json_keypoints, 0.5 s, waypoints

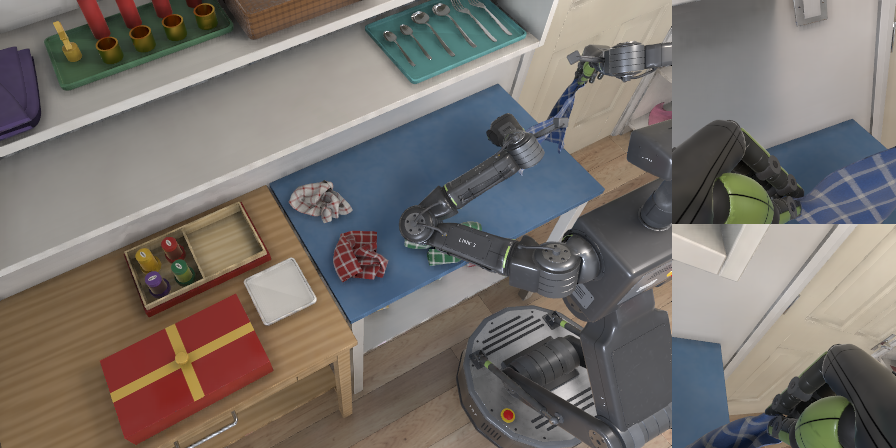R 429 -150 1198, 14 -5 -99, 83 -54 14, 0, tips 15 44 125, 22 53 126, 3 47 126, -12 47 122, -28 49 109. L 418 39 1091, 17 -47 -87, -98 0 -19, 0, tips 14 -40 125, 22 -48 125, 4 -47 126, -12 -47 122, -27 -49 109. Base. Camera -269 856 2206, 50 -21 -84, -45 -89 -4
{"right": {"points": [412.9, -144.1, 1316.3, 421.1, -144.4, 1196.2, 437.7, -155.2, 1199.0], "thumb": [14.9, 43.8, 124.7], "index": [22.3, 52.9, 126.4], "middle": [3.4, 47.2, 125.7], "ring": [-12.5, 47.2, 121.9], "little": [-27.9, 49.5, 109.1]}, "left": {"points": [397.7, 95.1, 1195.1, 408.0, 38.8, 1089.2, 427.6, 38.8, 1093.0], "thumb": [14.3, -40.2, 125.1], "index": [22.3, -48.4, 125.1], "middle": [4.1, -46.7, 125.7], "ring": [-12.5, -46.9, 121.7], "little": [-27.1, -48.8, 109.3]}, "base": [0.0, 0.0, 0.000]}

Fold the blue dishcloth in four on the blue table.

{"right": {"points": [404.3, -140.3, 1286.5, 417.6, -142.0, 1166.8, 436.6, -146.8, 1170.7], "thumb": [16.4, 59.0, 118.8], "index": [20.4, 41.9, 122.4], "middle": [4.6, 42.6, 123.6], "ring": [-12.5, 47.9, 121.8], "little": [-27.8, 50.2, 109.1]}, "left": {"points": [400.7, 92.1, 1247.1, 413.7, 71.1, 1129.3, 433.2, 69.3, 1133.4], "thumb": [16.7, -57.5, 118.9], "index": [20.3, -39.5, 121.7], "middle": [4.6, -42.1, 123.4], "ring": [-12.5, -46.8, 121.7], "little": [-27.0, -48.7, 109.3]}, "base": [0.1, -0.2, 0.000]}
